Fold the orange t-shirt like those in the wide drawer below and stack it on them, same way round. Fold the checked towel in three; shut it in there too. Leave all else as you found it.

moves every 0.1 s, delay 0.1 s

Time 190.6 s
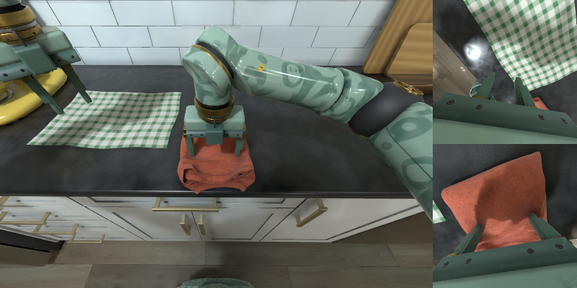C550 R498582311500600500600500500099e568544305 L423554323500600500571500570043e377510268 E500550

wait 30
R500500496
R500500492500501500500
R500500490
R500500490500501500500
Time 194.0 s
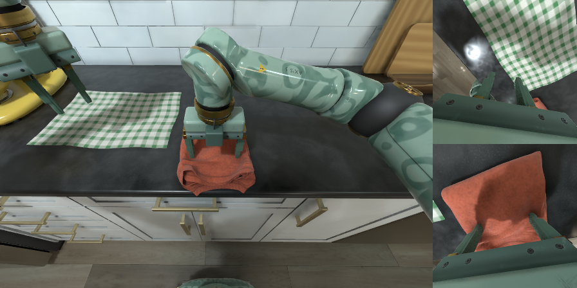C550 R498582309500600500600500499099e568544305 L423554323500600500571500570043e377510268 E500550

R501500490500501500500
R501500490500501500500
R500499491500502500500
R500499491
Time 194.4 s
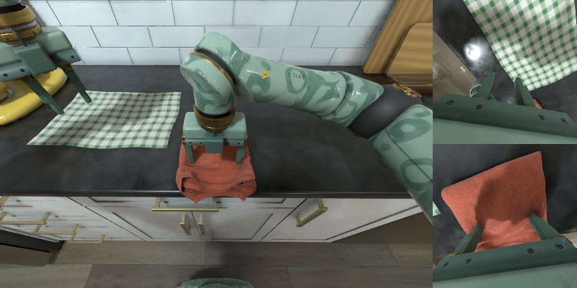C550 R498582305500600500600501497099e568545305 L423554323500600500571500570043e377510268 E500550

R500500491e500496500
R500500491500501500500e500495500
R500500491e499498500
R500500491499501500500
